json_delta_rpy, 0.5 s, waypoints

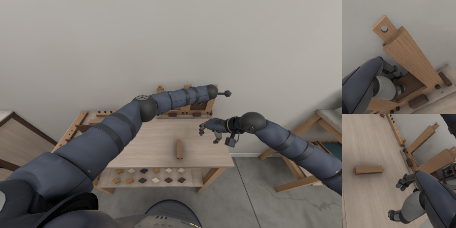R 465 -102 121, 1 0 -100, 53 85 1, 56, tips 15 11 125, 23 82 126, 6 82 125, -10 40 66, -22 39 59. L 720 -51 121, 15 5 -99, -97 -21 -15, 3, tips 15 -38 124, 23 -55 125, 6 -56 125, -10 -42 58, -22 -41 53. Base. Head 12 47. Camera 128 16 617, 67 14 -73, 21 -98 0

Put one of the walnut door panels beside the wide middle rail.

{"right": {"position": {"x": -0.2, "y": 0.4, "z": 0.1}, "grip": 0.59, "thumb": {"thumb_x": 0.0, "thumb_y": -0.5, "thumb_z": 0.0}, "index": {"index_x": 0.0, "index_y": 0.4, "index_z": 0.0}, "middle": {"middle_x": 0.0, "middle_y": 0.3, "middle_z": 0.0}, "ring": {"ring_x": 0.0, "ring_y": 0.1, "ring_z": -0.2}, "little": {"little_x": 0.2, "little_y": -0.2, "little_z": -0.5}}, "left": {"position": {"x": -0.2, "y": 1.0, "z": -5.6}, "rotation": {"roll": 0.0, "pitch": 0.0, "yaw": 0.1}, "grip": 0.00, "thumb": {"thumb_x": 0.7, "thumb_y": -7.0, "thumb_z": -2.2}, "index": {"index_x": -0.7, "index_y": 3.6, "index_z": -1.2}, "middle": {"middle_x": -0.2, "middle_y": 2.7, "middle_z": -1.1}, "ring": {"ring_x": -0.3, "ring_y": 0.6, "ring_z": -0.4}, "little": {"little_x": 0.6, "little_y": 0.9, "little_z": 0.7}}, "head": {"pan": 0.1, "tilt": 0.0}}
